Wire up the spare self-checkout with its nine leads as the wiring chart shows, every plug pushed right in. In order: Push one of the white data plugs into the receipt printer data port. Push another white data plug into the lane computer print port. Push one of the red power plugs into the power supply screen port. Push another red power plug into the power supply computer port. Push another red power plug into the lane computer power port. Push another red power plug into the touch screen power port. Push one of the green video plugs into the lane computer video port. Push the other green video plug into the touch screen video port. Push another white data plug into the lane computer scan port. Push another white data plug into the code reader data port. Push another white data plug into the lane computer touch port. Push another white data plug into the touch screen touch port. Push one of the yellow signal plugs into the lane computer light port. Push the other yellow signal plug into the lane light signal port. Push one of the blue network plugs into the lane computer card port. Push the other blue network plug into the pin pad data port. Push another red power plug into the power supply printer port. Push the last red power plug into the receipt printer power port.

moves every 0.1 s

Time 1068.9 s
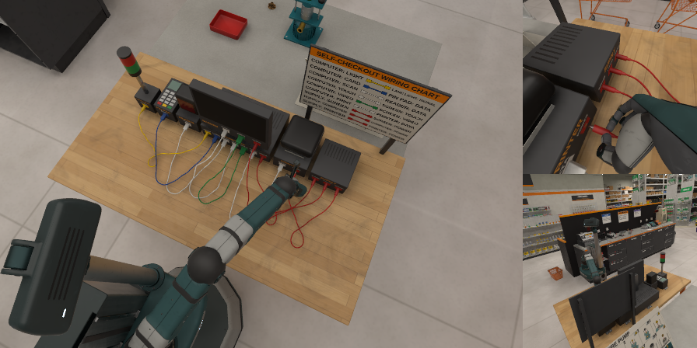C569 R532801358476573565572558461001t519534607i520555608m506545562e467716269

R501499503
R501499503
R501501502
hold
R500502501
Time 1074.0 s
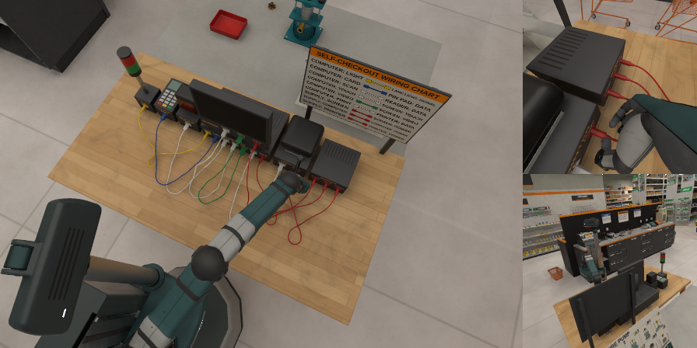C569 R534798359475573563572558461011t517528607i517565608m506544571e468719271

R493491482t500502500
R493493485500501500500
R496497492m500500501
hold
hold
hold
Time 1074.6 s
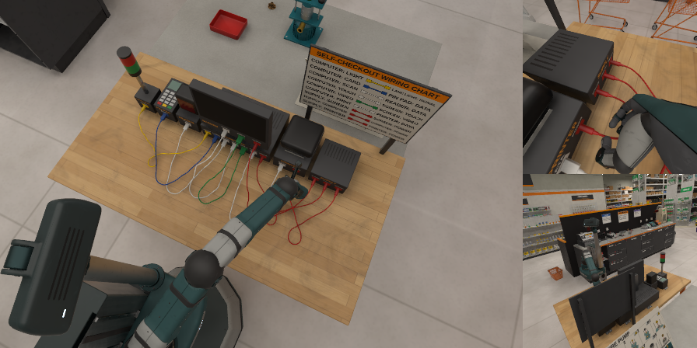C569 R532795354476573564571558460009t517530607i518564608m507544574e466712267

R497493493t500494500i499506500
R493485486t499489501i499510500
R487475477500501500500
R481469470t499494500
R477465466t500498499
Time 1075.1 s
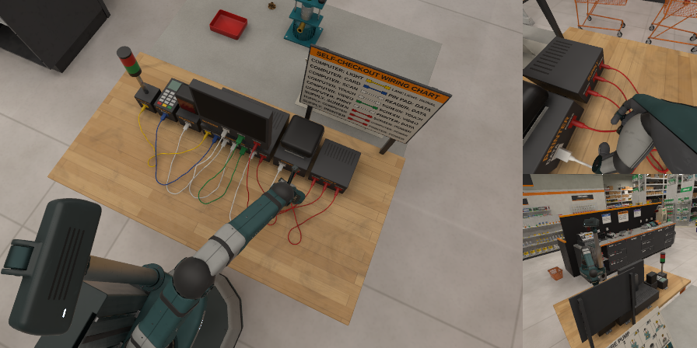C569 R527787345477573564571558459024t516520607i517574608m507544574e461700260

R474464464
R471465465500499500500
R469467468500497498500
R466473476501492495500
R464481486502487492500
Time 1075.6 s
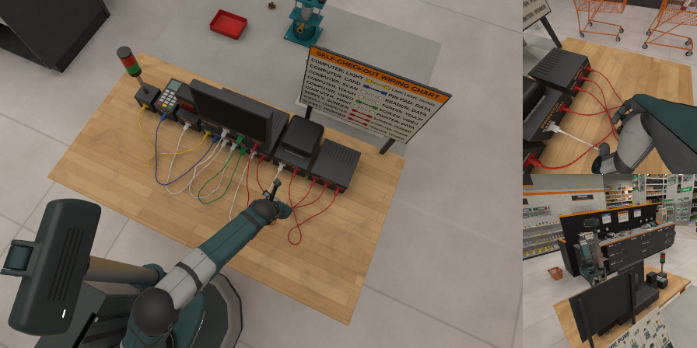C569 R512770329477573564575555464025t517519606i516574608m507544574e445683243

R466491496503484490500
R470497503503483489500
R473500507503483489500
R474501508503484489500
R473501508503484489500
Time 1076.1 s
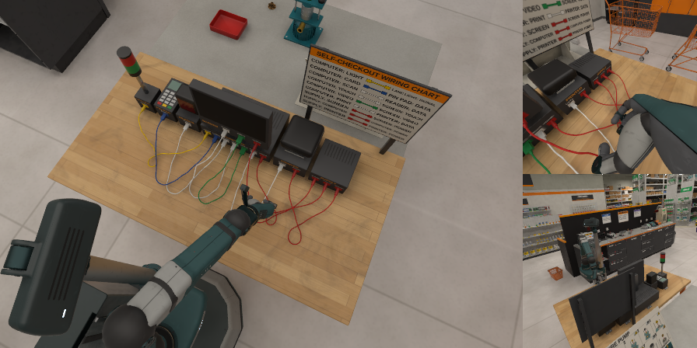C569 R497768329473575561591540491025t517519606i517574608m507544574e435678235

R473501508503485489500
R473501508503485488500
R474501508503485488500
R474501507503485488500
R473501507504485488500
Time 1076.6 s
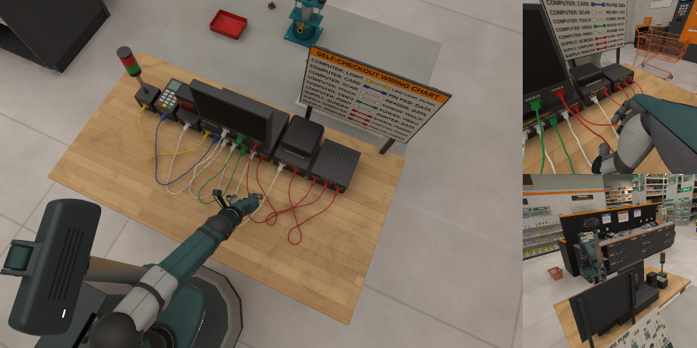C569 R484768333473577557596520518025t517519606i517574608m507544574e430676232

R474501507504486488500
R476501507503487489500
R481501506502490491500
R486501504502493494500
R492500502
